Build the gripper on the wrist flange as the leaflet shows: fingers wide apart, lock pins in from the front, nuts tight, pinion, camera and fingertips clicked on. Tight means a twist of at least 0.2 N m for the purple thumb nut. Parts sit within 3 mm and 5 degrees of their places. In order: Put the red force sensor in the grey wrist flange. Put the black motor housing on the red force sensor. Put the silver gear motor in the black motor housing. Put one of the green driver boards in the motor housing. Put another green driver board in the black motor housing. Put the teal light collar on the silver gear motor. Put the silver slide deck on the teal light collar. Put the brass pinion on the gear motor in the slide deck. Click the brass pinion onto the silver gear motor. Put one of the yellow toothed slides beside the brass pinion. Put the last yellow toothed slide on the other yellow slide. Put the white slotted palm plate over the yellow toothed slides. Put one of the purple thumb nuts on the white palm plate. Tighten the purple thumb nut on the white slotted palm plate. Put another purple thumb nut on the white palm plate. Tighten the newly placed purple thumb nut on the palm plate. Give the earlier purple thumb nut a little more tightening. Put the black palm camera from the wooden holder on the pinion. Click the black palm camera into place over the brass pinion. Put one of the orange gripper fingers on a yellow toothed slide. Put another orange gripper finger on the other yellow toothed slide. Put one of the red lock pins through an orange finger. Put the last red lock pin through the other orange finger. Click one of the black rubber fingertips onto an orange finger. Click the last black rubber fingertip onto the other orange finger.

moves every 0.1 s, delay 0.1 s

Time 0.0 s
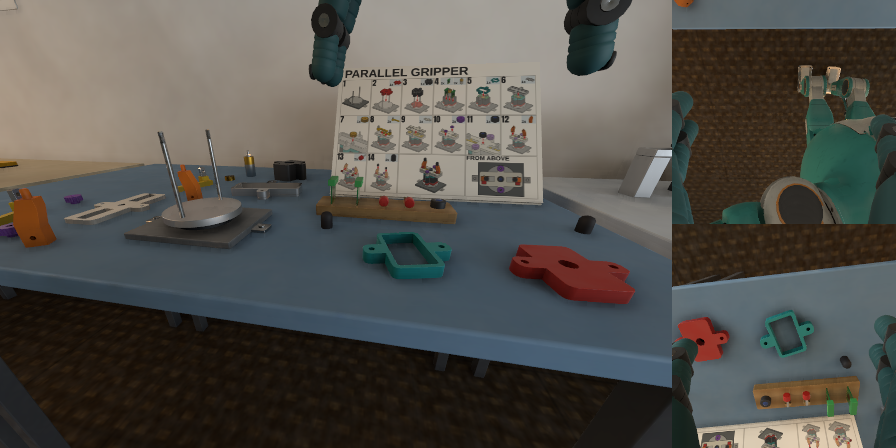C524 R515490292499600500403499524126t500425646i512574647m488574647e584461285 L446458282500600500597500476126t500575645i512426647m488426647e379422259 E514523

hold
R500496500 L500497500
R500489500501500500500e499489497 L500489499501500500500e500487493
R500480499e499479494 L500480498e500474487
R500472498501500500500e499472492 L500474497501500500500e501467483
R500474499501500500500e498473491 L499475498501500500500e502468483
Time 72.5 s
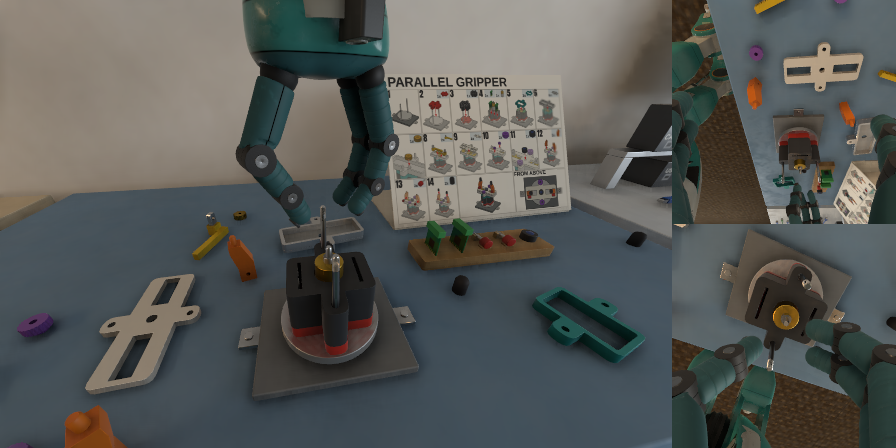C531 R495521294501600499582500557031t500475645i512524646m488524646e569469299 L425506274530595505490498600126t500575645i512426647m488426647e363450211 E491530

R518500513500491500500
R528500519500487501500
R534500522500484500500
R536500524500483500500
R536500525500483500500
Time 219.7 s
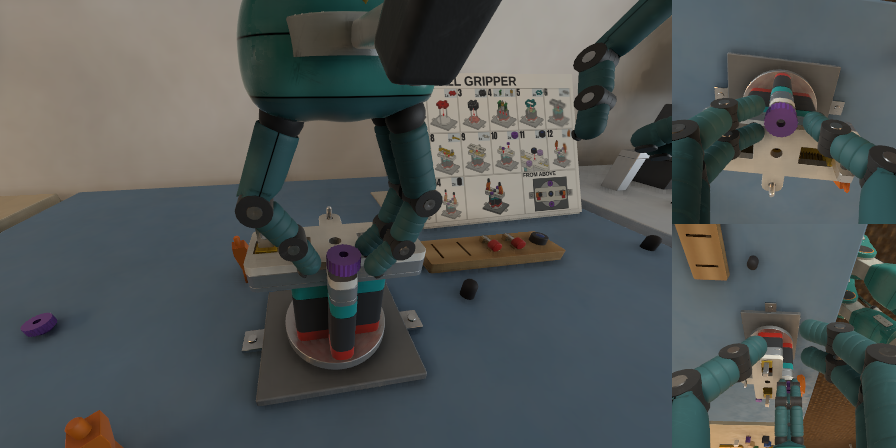C531 R554511299469595494523501403024t500479645i512520647m488520647e634457260 L503530287501600500402501478029t500523645i512478647m488477646e428473283 E491530

L500500499500484500500
L500500499500468500500
L501500499500454500500
L501500499500448500500
L501500500500446500500
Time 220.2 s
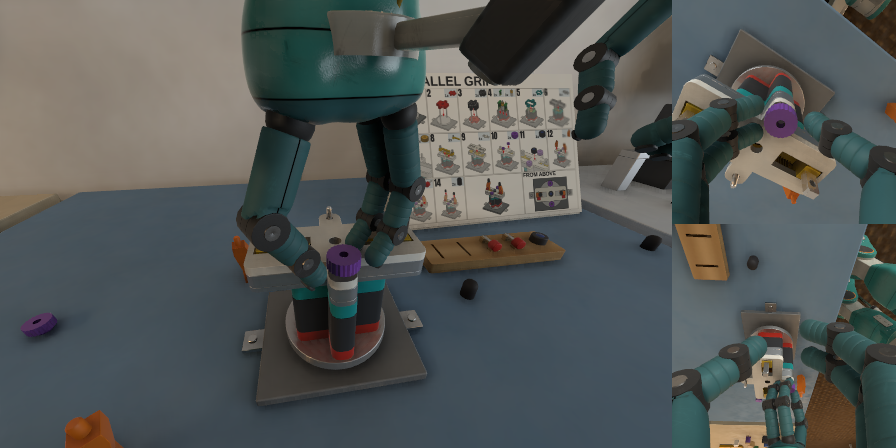C531 R554511299469595494523501403024t500479645i512520647m488520647e634457260 L503530286501600500436501423029t500524645i512477647m488477646e429473283 E491530

L501500500500446500500
L501500500500446500500
L501500500500446499500
L501500500500447499500
L501500500500447500500
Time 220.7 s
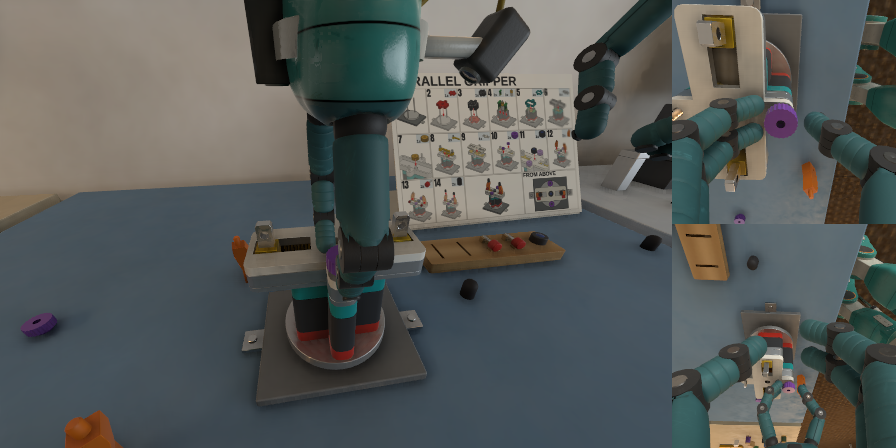C531 R554511299469595494523501403024t500479645i512520647m488520647e634457260 L504530286501600500531500405029t500524645i512477647m488477646e429475283 E491530

L501500501500446500500
L501500501500446500500
L501500501500447499500
L500500501500447499500
L500500500499446500500
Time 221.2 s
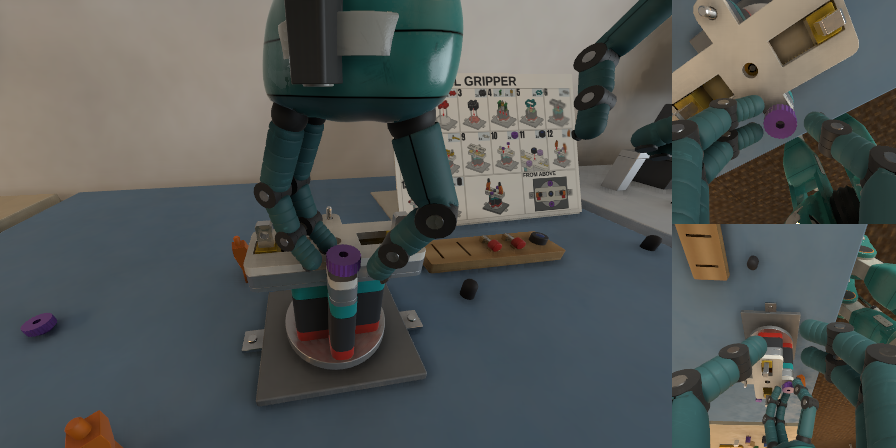C531 R554511299469595494523501403024t500479645i512520647m488520647e634457260 L504530287501600500597499475029t500524645i512477647m488477646e429476283 E491530

L500500501499446500500
L500500501500447500500
L499500501500447500500
L499500501500446500500
L499500501500446500500
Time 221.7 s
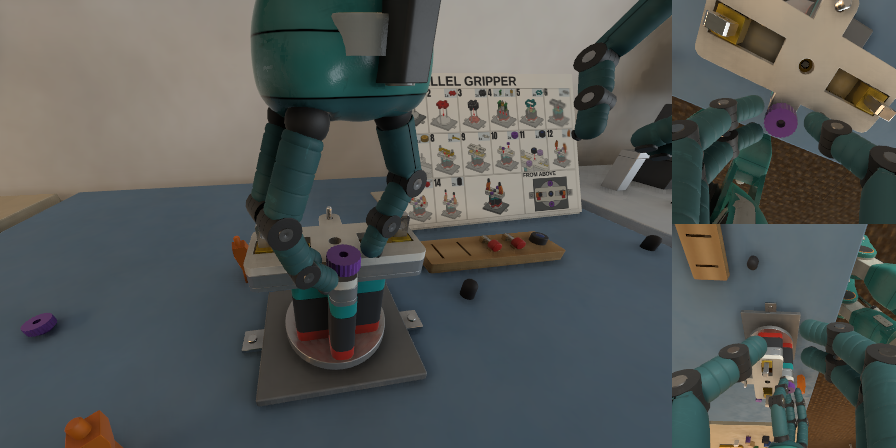C531 R554511299469595494523501403024t500479645i512520647m488520647e634457260 L504530287501600500572499569029t500524645i512477647m488477646e429477283 E491530

L500500500500447500500
L499500500500447500500
L499500500500446500500
L499500500500446500500
L499500500500448500500t500496500i500504500m500504500
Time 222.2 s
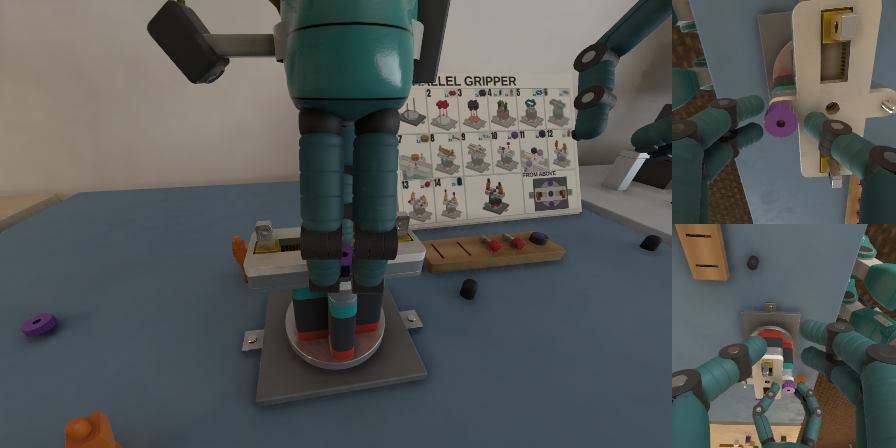C531 R554511299469595494523501403024t500479645i512520647m488520647e634457260 L504530287501600500480500598029t500524645i512477647m488477646e429479283 E491530

L499500500500455499500i500505500
L499500500500466499500t500496500i500505500m500505500
L499500500500481500500t500496500i500505500m500505500
Lt500496500i500505500m500505500
L500500500500506500500t500499500i500501500m500501500
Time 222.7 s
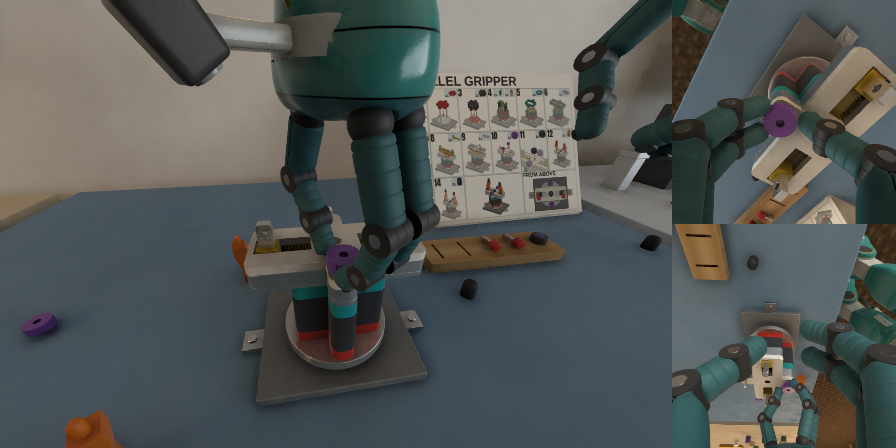C531 R554511299469595494523501403024t500479645i512520647m488520647e634457260 L503530287501600500434500575019t500518645i512482647m488482647e429480283 E491530

L500500500500517500500t500492497i500507497m500506498
L501500501500533500500t500485493i500513494m500512495
L501500501500546501500t500482492i500515494m500514495
L501500501500552501500t500484493
L501500500500554500500t500483493i500515495m500514495
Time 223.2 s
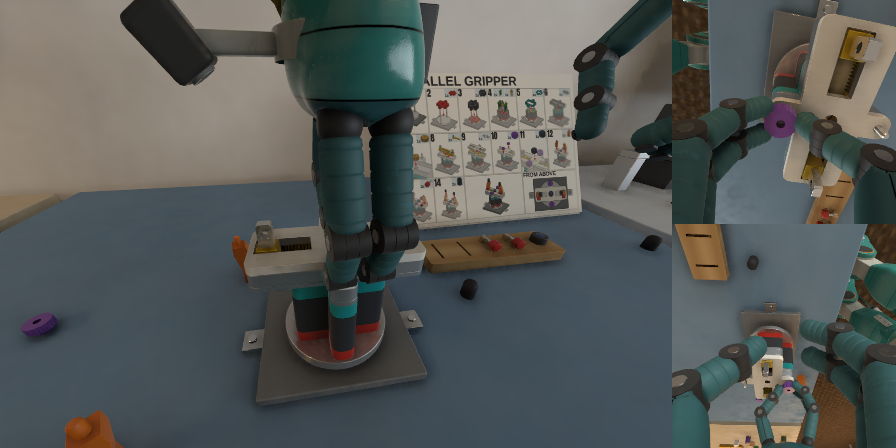C531 R554511299469595494523501403024t500479645i512520647m488520647e634457260 L504530288500600500493500600015t500516644i512484646m488484646e429478283 E491530

L501500500500554500500
L501500500500554500500m500513495
L501500500500554500500
L501500499501554500500
L501500499501554500500t500485494i500514495m500512496
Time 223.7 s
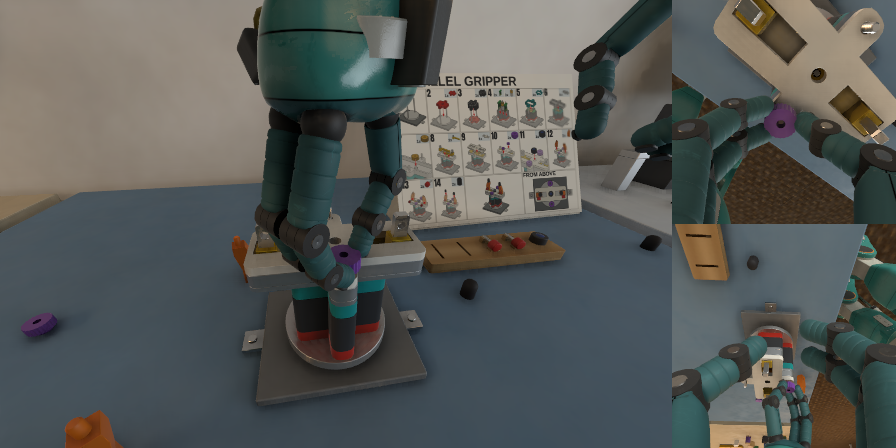C531 R554511299469595494523501403024t500479645i512520647m488520647e634457260 L504530287501600500581499558014t500516645i512484646m488484646e430477283 E491530

L501500499500553500500i500513495
L500500499500553500500
L500500499500554500500t500486494m500511496
L500500499500554500500
L500500499500554500500i500512495
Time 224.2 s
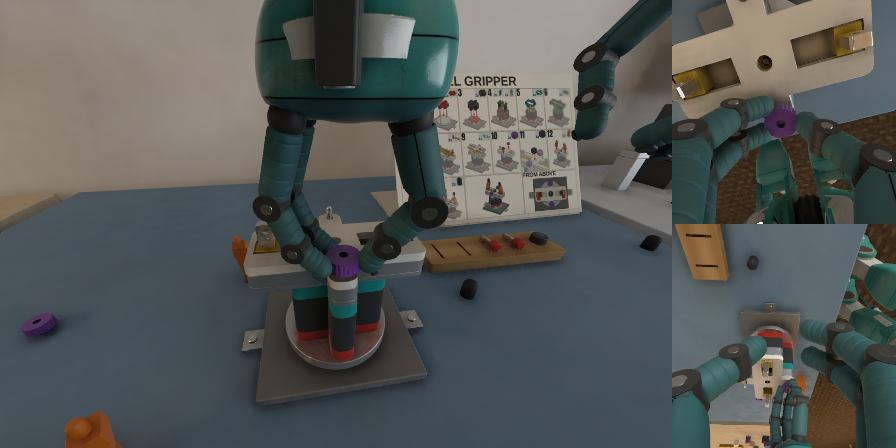C531 R554511299469595494523501403024t500479645i512520647m488520647e634457260 L504530287501600500593499462015t500516645i512484646m488484646e429475283 E491530

L500500499500554500500
L499500499500554500500
L499500499500554500500
L499500499500554500500
L499500500500553500500
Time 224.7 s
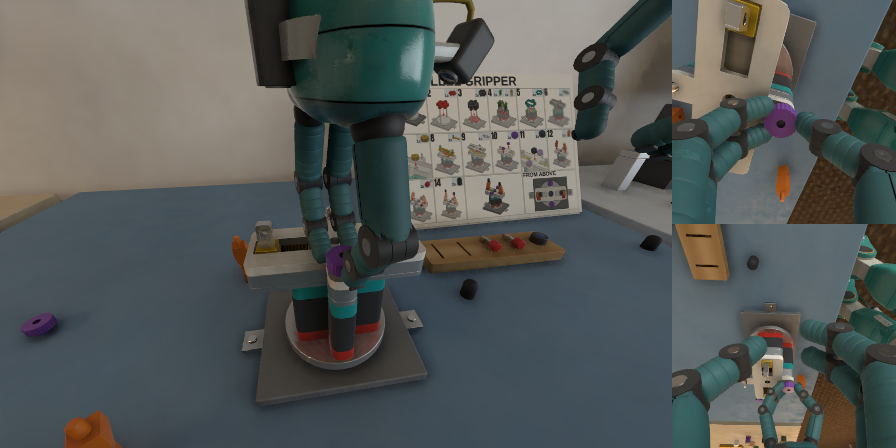C531 R554511299469595494523501403024t500479645i512520647m488520647e634457260 L504530286501600500517500401015t500516645i512484646m488484646e429474283 E491530

L499500500501553500500
L499500500501554500500
L499500500500554501500
L499500501500554501500
L499500501500552500500t500489496i500509497m500508497
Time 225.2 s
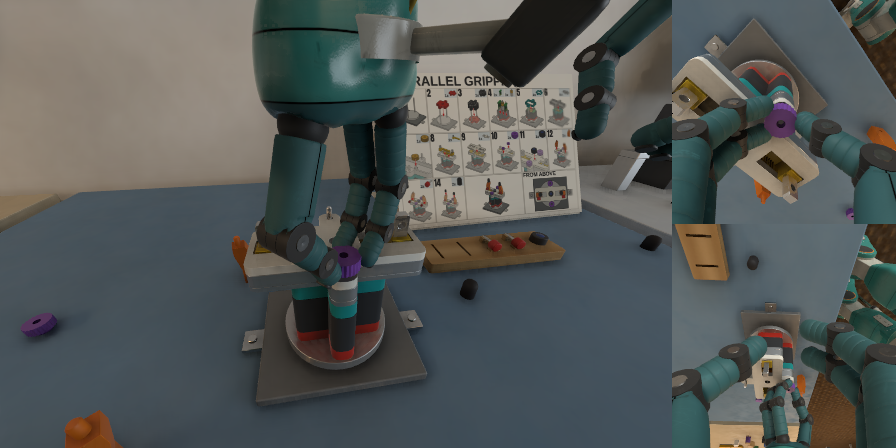C531 R554511299469595494523501403024t500479645i512520647m488520647e634457260 L503530286501600500426501433015t500516645i512484646m488484646e428473283 E491530

L499500501500544500500t500496499i500503499m500503499
L499500501500534500500t500501500i500499500m500499500
L500500501500520500500t500502500i500498500m500498500
Lt500503500i500497500m500497500
Lt500504500i500497500m500496500
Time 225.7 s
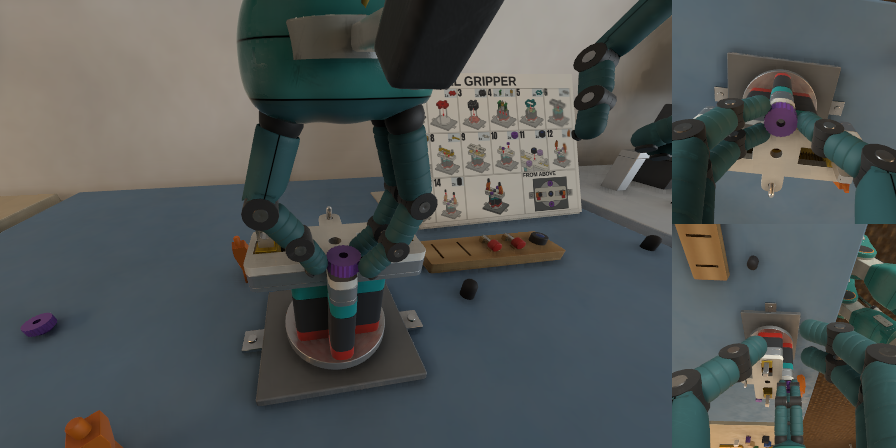C531 R554511299469595494523501403024t500479645i512520647m488520647e634457260 L503530287501600500402501479020t500519645i512481647m488482646e428473283 E491530

Lt500505500i500495500m500496500
Li500497500m500497500
L500500499500499500500i500498500
L500500499500493500500
L500500500500483500500m500499500
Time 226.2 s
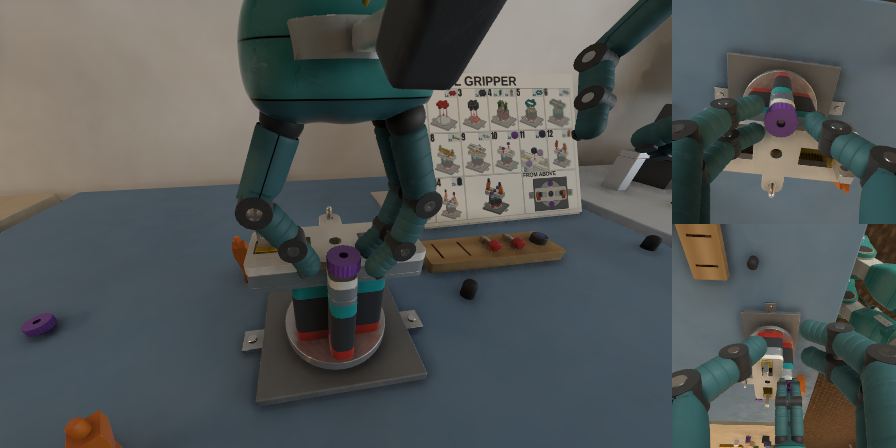C531 R554511299469595494523501403024t500479645i512520647m488520647e634457260 L503530287501600500403501475029t500524645i512477647m488478646e428473283 E491530

L500500500500468500500
L500500499500454500500
L501500499500448500500
L501500499500446500500
L501500500500446499500
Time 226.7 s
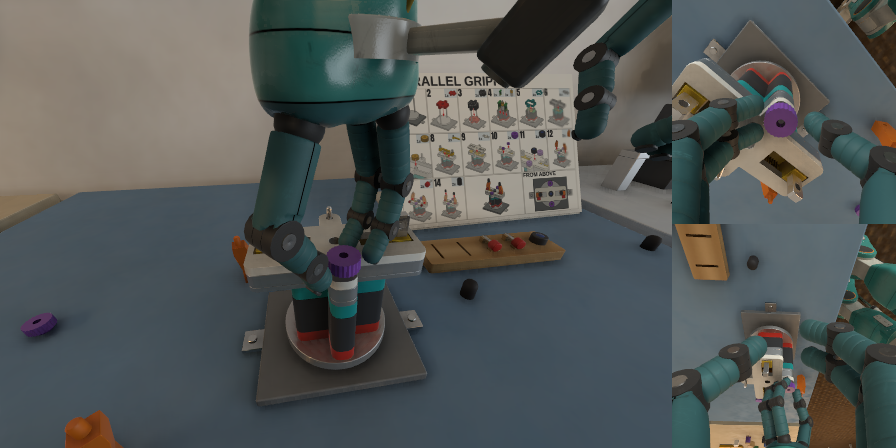C531 R554511299469595494523501403024t500479645i512520647m488520647e634457260 L503530286500600500453500412029t500524645i512477647m488477646e429473283 E491530

L501500500500447499500
L501500500499447500500
L501500500499446500500
L501500500500446500500
L501500500500446500500
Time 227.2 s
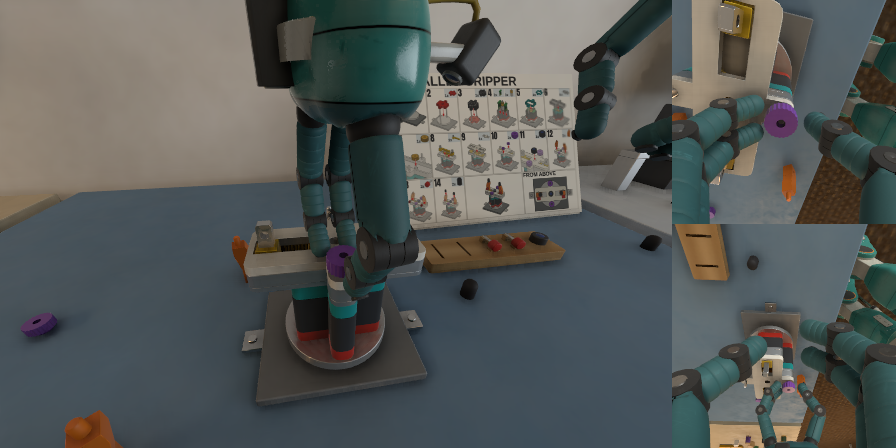C531 R554511299469595494523501403024t500479645i512520647m488520647e634457260 L504530286501600500549499413029t500524645i512477647m488477646e429474283 E491530

L501500501500447500500
L501500501500447500500
L501500501500446500500
L500500501500446500500
L500500501500446500500
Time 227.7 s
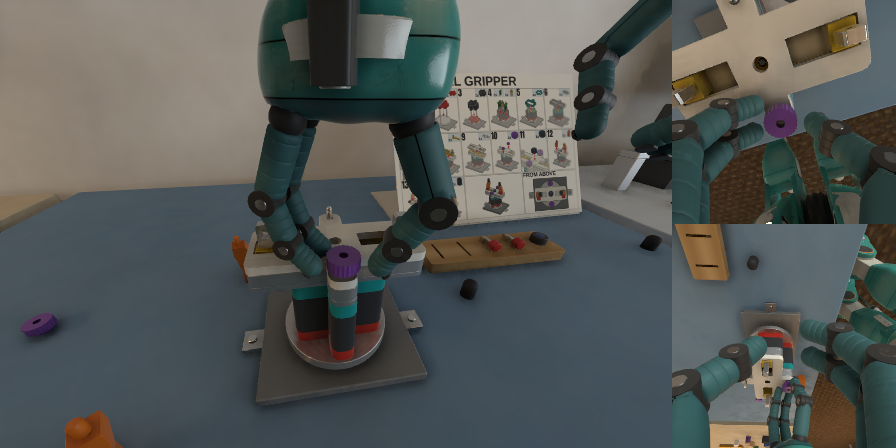C531 R554511299469595494523501403024t500479645i512520647m488520647e634457260 L504530287501600500600499496029t500524645i512477647m488477646e430476283 E491530

L500500501500446500500
L500500501500447500500
L499500501500447500500
L499500501500446500500
L499500501500446500500
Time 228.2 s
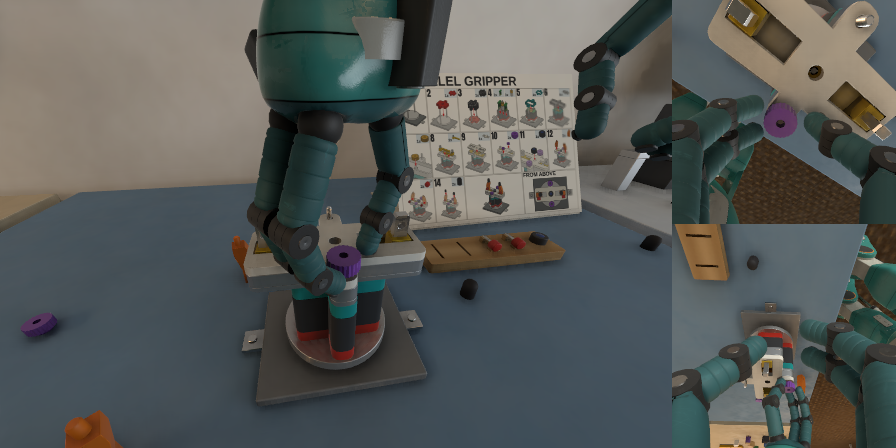C531 R554511299469595494523501403024t500479645i512520647m488520647e634457260 L504530287501600500557500582029t500524645i512477647m488477646e429477283 E491530

L499500500500447500500
L499500500500447500500
L499500500500446500500
L499500500500448500500t500497500i500505500m500504500
L499500500500455500500t500496500
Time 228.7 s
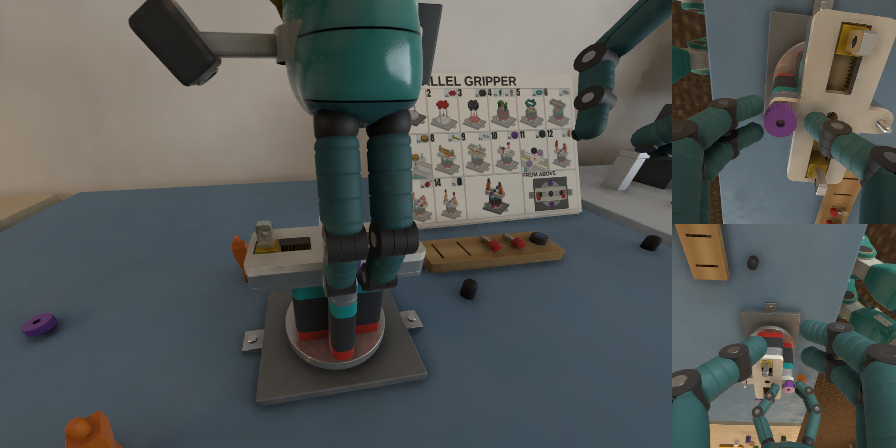C531 R554511299469595494523501403024t500479645i512520647m488520647e634457260 L503530288500600500462500592028t500523645i512478647m488478646e429478283 E491530

L499500499500465499500t500496500i500505500m500505500e499507499
L500500499500481499500t500496500i500506500m500505500
L500500500500495500500t500496500i500500499m500505500
L500500501500507501500t500496500m500504500
L500501501500517500500t500495498i500507498m500504498
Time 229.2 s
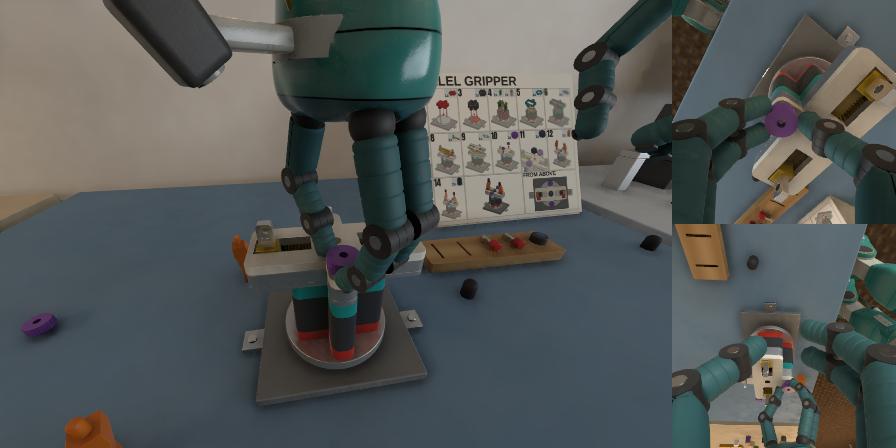C531 R554511299469595494523501403024t500479645i512520647m488520647e634457260 L503530287501600500437500578018t500518645i512482647m488483647e429480283 E491530

L500500500500532500500t500490495i500513496m500509496
L501500500500546500500t500488495i500514496m500510496
L501500501500552500500t500488495
L501500501501553500500t500487495m500510497
L501500500501554500500t500485494i500513496m500511496
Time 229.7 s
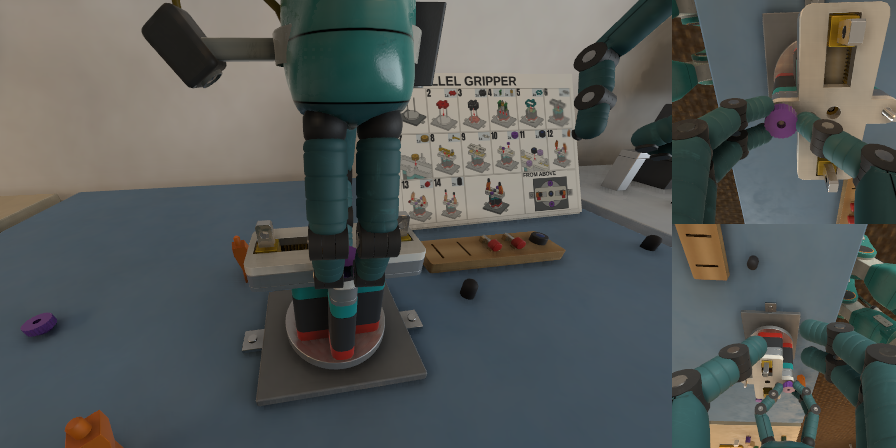C531 R554511299469595494523501403024t500479645i512520647m488520647e634457260 L504530287501600500514500599015t500517645i512485646m488484646e429478283 E491530

L501500500500554500500t500484493i500514495m500513495
L501500500500554500500t500483493i500515495
L501500499501554500500
L501500499501554500500t500484493i500514495
L501500499500553500500
